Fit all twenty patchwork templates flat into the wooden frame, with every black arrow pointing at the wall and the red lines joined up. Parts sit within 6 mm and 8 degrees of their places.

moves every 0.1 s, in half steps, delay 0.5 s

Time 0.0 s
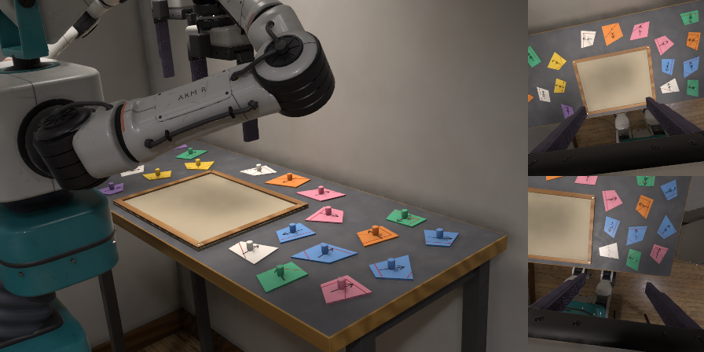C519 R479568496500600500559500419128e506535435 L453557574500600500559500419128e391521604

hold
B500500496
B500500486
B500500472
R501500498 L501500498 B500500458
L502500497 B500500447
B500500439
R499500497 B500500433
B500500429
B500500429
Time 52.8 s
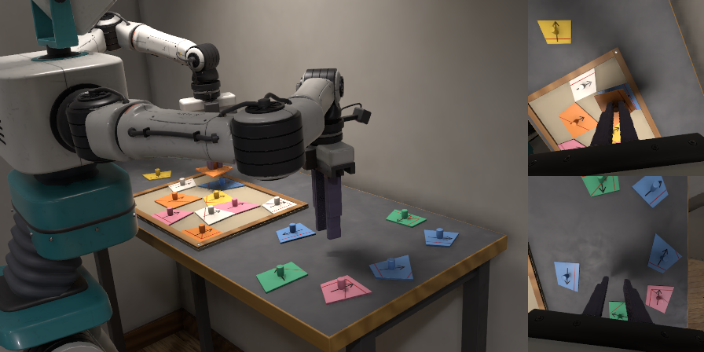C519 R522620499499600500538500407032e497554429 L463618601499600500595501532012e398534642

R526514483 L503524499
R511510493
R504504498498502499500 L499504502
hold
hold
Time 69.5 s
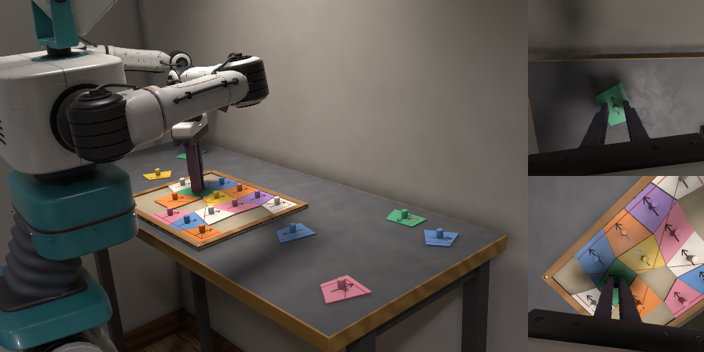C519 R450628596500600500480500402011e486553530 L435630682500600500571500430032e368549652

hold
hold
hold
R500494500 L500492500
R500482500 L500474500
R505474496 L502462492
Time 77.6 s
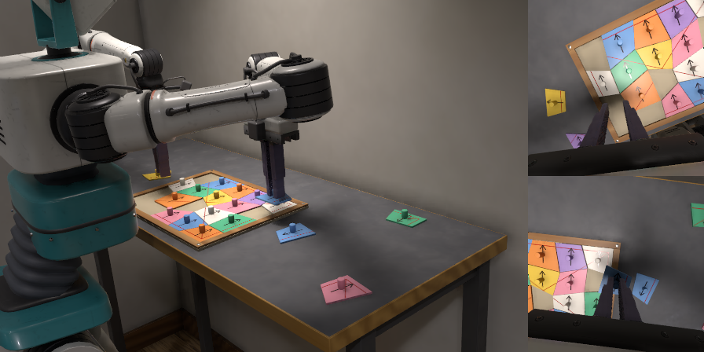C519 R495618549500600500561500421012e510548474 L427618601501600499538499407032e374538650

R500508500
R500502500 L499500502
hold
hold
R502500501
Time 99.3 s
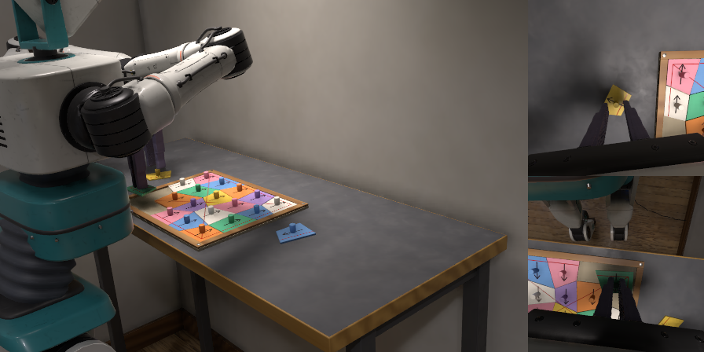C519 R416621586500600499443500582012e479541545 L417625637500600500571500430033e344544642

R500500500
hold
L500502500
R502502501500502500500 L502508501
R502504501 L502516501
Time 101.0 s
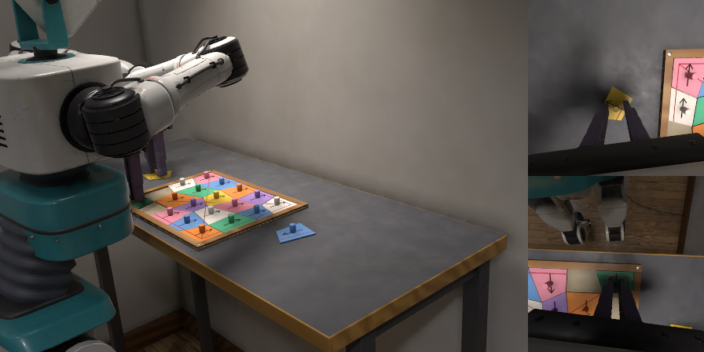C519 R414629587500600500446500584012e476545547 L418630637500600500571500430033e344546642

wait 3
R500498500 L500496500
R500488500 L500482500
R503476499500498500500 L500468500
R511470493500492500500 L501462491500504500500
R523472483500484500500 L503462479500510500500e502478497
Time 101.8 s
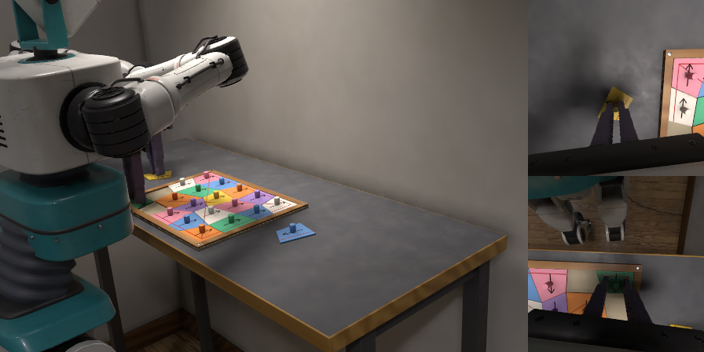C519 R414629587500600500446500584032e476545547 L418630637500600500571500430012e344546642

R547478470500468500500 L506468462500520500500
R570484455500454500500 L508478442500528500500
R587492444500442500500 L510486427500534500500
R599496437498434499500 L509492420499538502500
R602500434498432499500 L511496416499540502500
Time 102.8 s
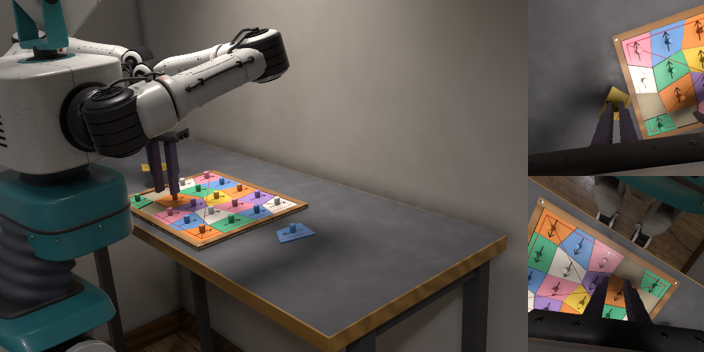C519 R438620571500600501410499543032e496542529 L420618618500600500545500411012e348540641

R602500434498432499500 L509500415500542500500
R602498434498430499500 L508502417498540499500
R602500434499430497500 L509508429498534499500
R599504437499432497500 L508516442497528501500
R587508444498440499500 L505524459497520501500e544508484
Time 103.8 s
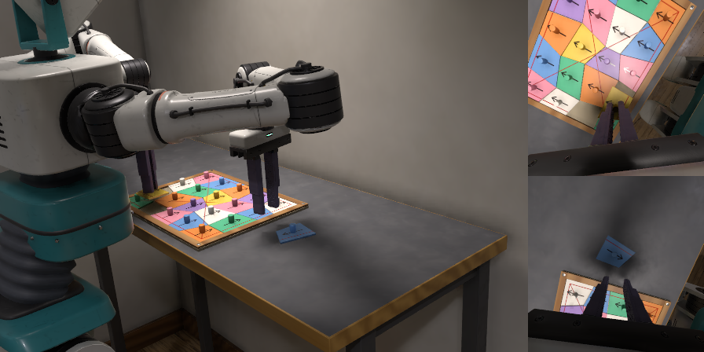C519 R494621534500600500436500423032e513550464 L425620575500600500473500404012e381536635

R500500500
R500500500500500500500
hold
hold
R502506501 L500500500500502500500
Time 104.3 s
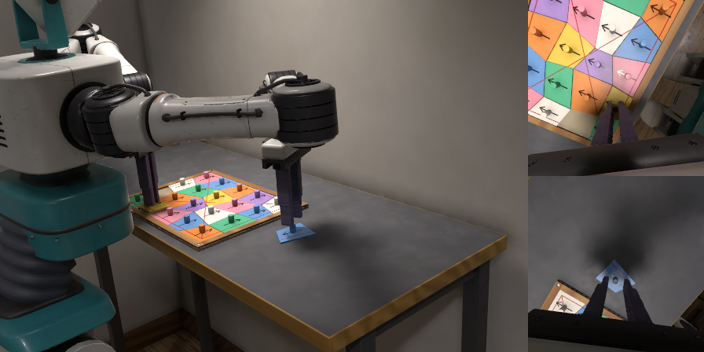C519 R504624528500600500455500410032e510552453 L425627572500600500470500405012e386539633

R503512502 L502502501
R502516501 L502506501
R502518501 L500506500
R500516500 L500506500
R500512500 L500508500
R500508500 L500506500
R500506500 L500504500
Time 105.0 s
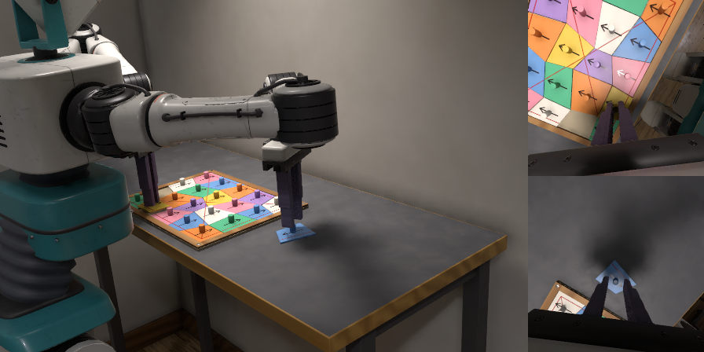C519 R504626528500600500455500411032e510553454 L425627573500600500469500405012e386539633

hold
hold
hold
R500500500500500500468 L499502502500500500521
hold
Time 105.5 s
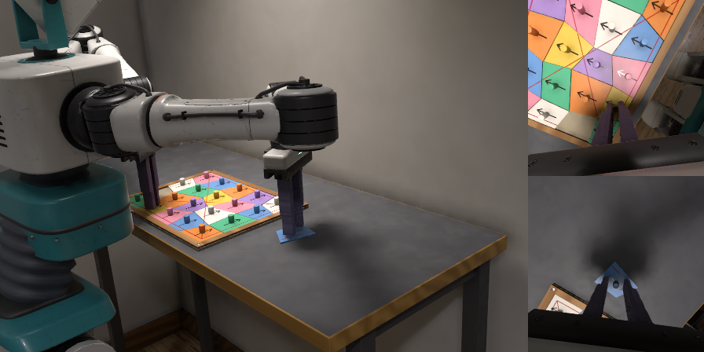C519 R505630528500600500455500410032e510554454 L425629573500600500469500405012e386540633

hold
L500502500
hold
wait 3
R500490500 L500490500
R500474500 L500474500
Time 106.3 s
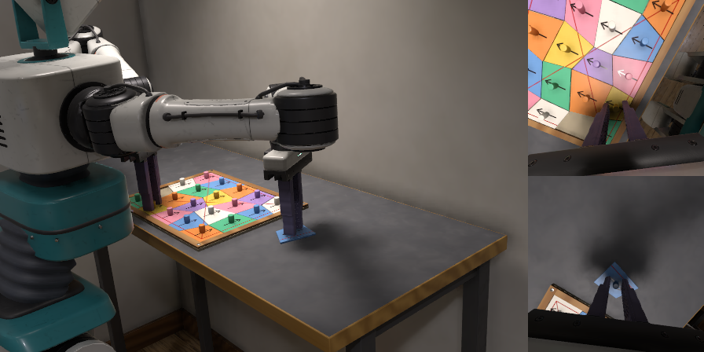C519 R505630528500600500455500410013e510554454 L425629573500600500469500405033e386540633

R495464504500504500500 L498462503500498500500
R487462511500514500500 L494460510500496500500
R472466525500530500500e508478530 L489464524500492500500
R453472542500546500500 L482470540500486500500
R439480555500562500500 L475478555500482500500
R426490564499576502500 L472486565500478500500
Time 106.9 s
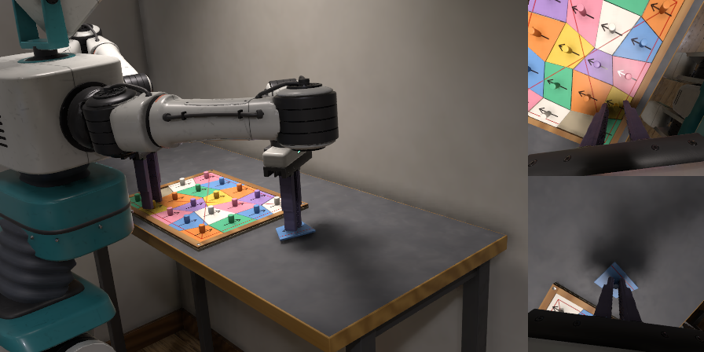C519 R505627528500600500455500411011e510553454 L425626573500600500469500405033e385539633

R422496568499582502500 L470490568500476500500e418500518
R419498569502584501500 L469492570499476502500e422502511
R421498570503584499500 L469492570501476503500
R421498570502584501500e485482607 L470492568502476501500
R419498569502584501500e477480604 L472492569500476500500
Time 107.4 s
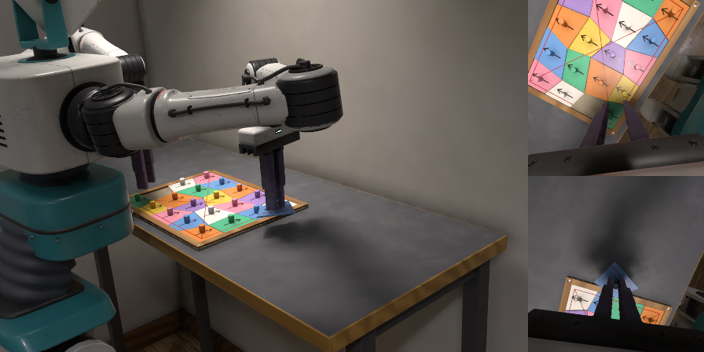C519 R495619537501600500427500432012e513548464 L422617581500600500479500402033e373535637

R419498569502584501500e469484602 L471494571500476500500
R421498570502584501500e461488600 L469494570502476501500
R421498570502584501500e455488594 L469492570502474501500
R421498570502584501500e444488593 L469492570502476501500
R421498570500584500500 L470494568502476501500
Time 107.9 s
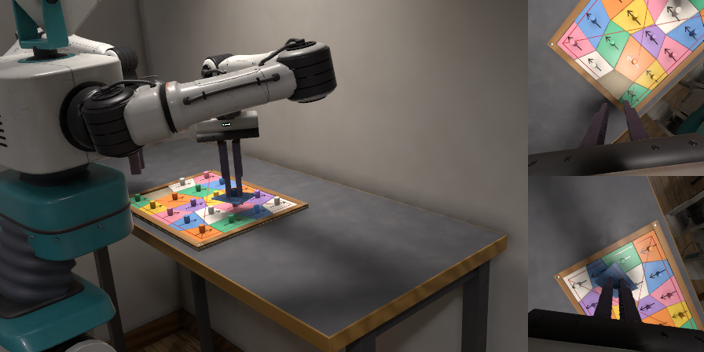C519 R472618556500600499400500505012e513544494 L413614601500600500503500400033e350537641

R420500567500584500500 L473496563502478501500
R421500570503584499500 L477498556500480500500
R426504564503578499500 L482500543500484500500
R437512554502566501500 L489500528502492501500
R454520540502550501500 L495500513503496499500
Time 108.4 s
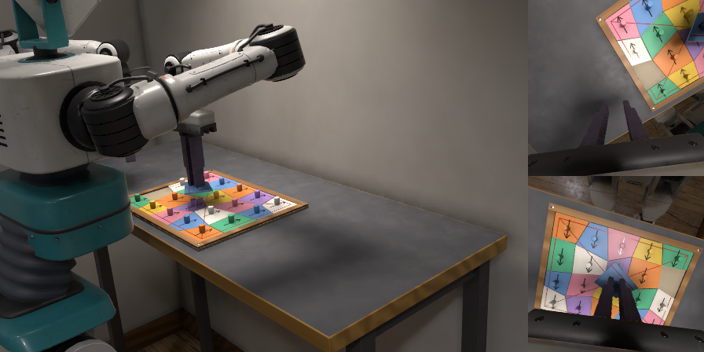C519 R450618576500600500434500575012e501539522 L405612620500600499526499403033e332541639

R471528527502534501500
R485532514502518501500 L500500500
R494528506
R500518500
R501508498
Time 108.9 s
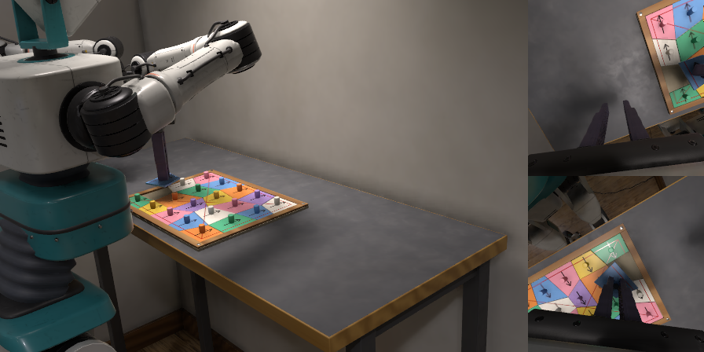C519 R429619594500600499503501600012e482539542 L399612634500600499541499409033e324544637

hold
R500500500
hold
hold
R498502499500502500500
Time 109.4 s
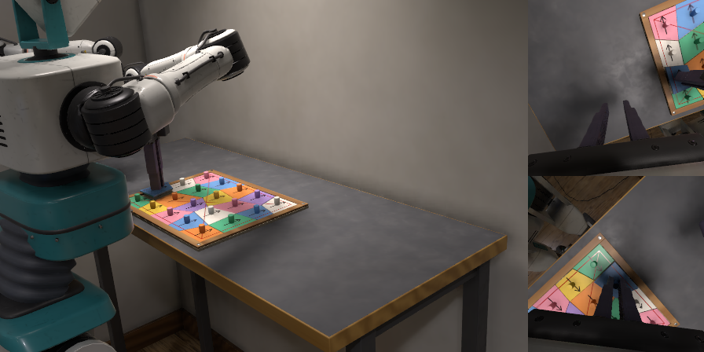C519 R425626598500600500520500598012e477542546 L399612634500600500542500409033e323545637

R498504499
R500506500
R500506500
R500506500
R500506500
R500506500
hold
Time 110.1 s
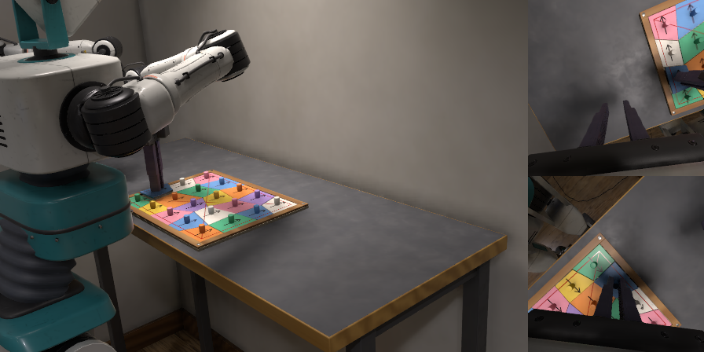C519 R425627597500600500520500598012e477542546 L399612634500600500542500409033e323545637

hold
hold
R500500500500500500520
hold
hold
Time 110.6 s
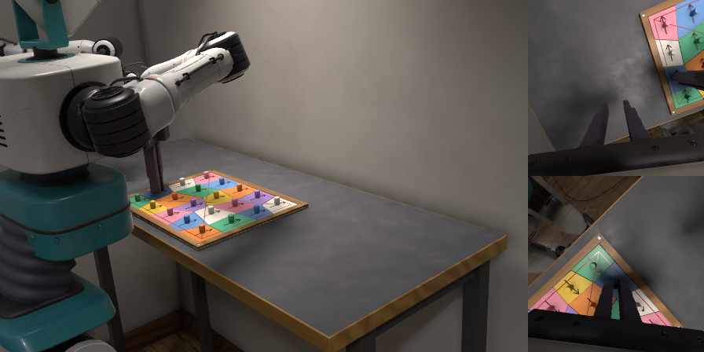C519 R424628597500600500520500598012e477543546 L399612634500600500542500409033e323545637

hold
hold
hold
R500492500
R500474500
R506460497
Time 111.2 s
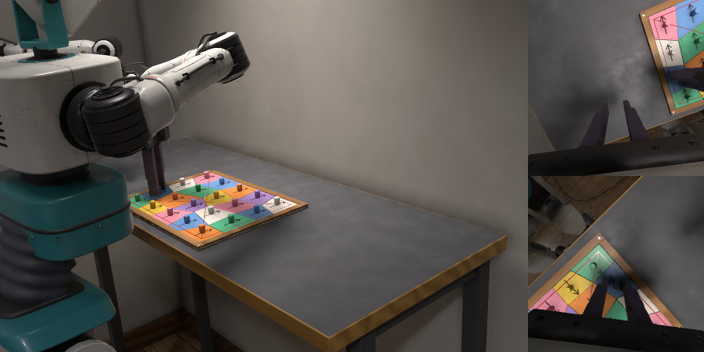C519 R424629597500600500520500598032e477543546 L399612634500600500542500409033e323545637

R514456487500496500500
R529454473500494500500
R548454456500492500500
R564456440500488500500
R578462429498484499500
R582464425498484499500
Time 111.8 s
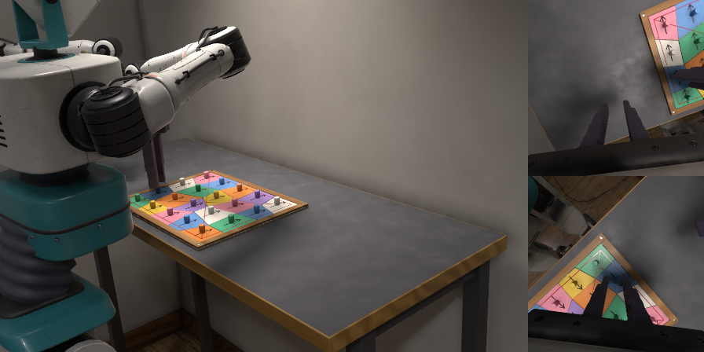C519 R425622597500600500520500598032e478541545 L399612634501600500542500409033e323545637

R584464422498484499500
R584466422497484501500
R584466422497484501500
R584466422498482499500
R584466422498482499500
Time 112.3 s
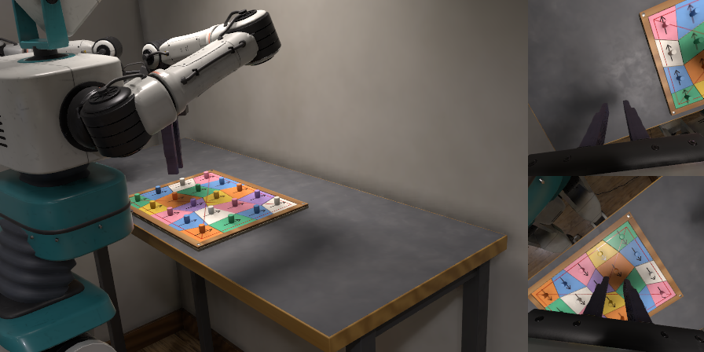C519 R442610582500600501509499600032e492533531 L399612634501600500542500409033e323545637

R584466422497484498500
R586466423497484498500
R586470423497484501500e506514390
R586476423498484499500e498518395
R579484428498484499500e494524411
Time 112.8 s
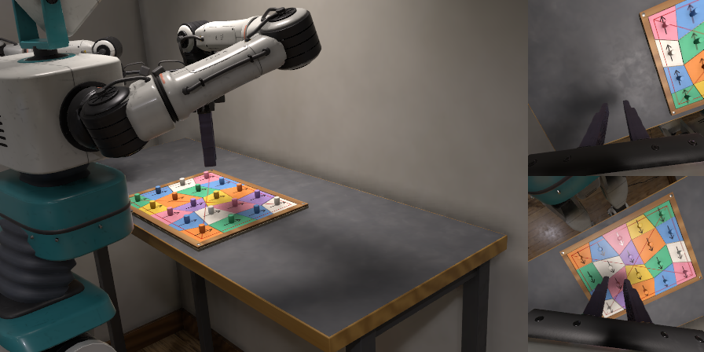C519 R465600560500600501493499600032e508532501 L399612634501600500542500409033e323545637

R568492438498486499500e490522425
R552498454498492499500
R533500471498494499500
R518502485
R508502493
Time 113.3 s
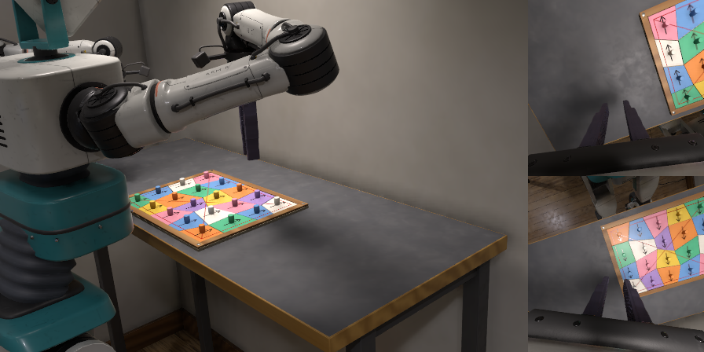C519 R488592538500600501477499597032e512536470 L399612634501600500542500409033e323545637

hold
hold
hold
hold
hold
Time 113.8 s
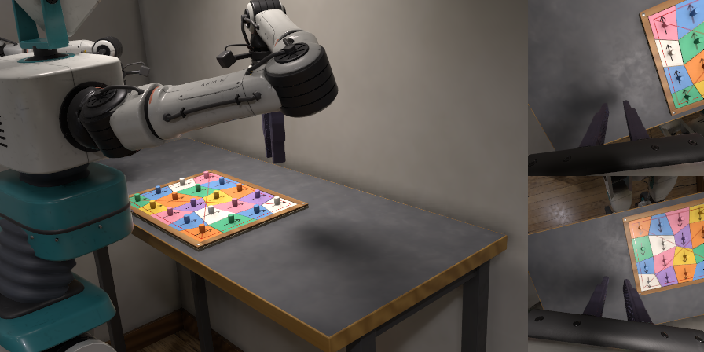C519 R499592529500600501471499596032e510541456 L399612634501600500542500409033e323545637

hold
hold
hold
hold
hold
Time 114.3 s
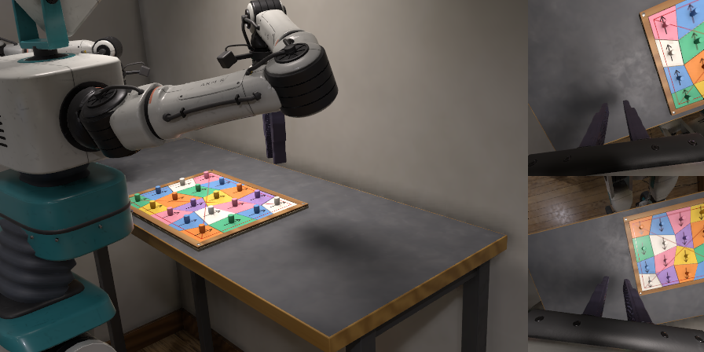C519 R499592529500600500471500596032e510541456 L399612634500600500542500409033e323545637

hold
hold
hold
hold
hold
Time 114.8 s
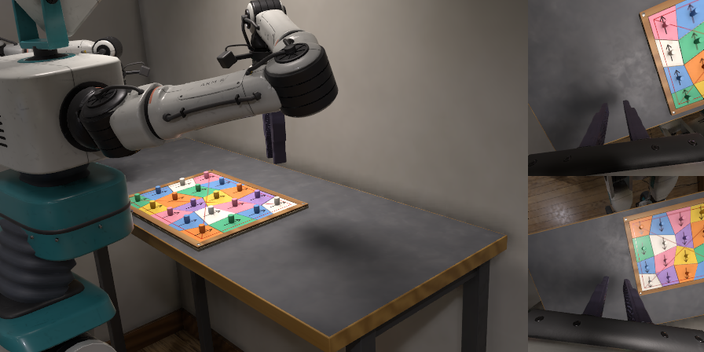C519 R499592529500600500471500596032e510541456 L399612634500600500542500409033e323545637

done
